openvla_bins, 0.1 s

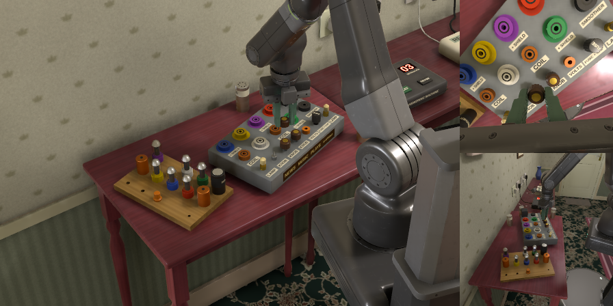R 131 -80 1846, 3 77 63, 98 -16 15, 24. Camera 2025, -3 -78 -63

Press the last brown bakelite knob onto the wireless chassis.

122 142 121 128 129 129 38
